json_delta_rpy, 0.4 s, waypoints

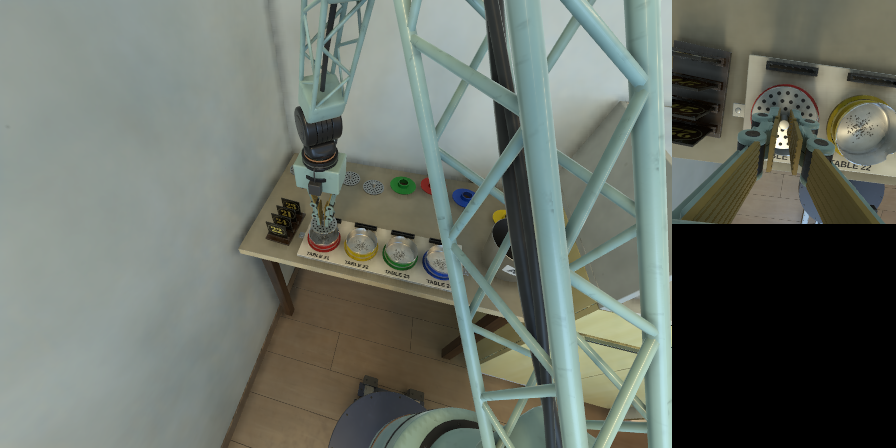R 563 409 104, 3 1 -100, 0 -100 -1, 11. Base. Camera 52 229 758, 60 16 -79, 26 -97 0

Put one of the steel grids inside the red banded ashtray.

{"arm": {"position": {"x": -14.9, "y": -4.1, "z": -51.9}, "rotation": {"roll": -0.6, "pitch": 1.4, "yaw": 0.0}, "grip": 0.00}}
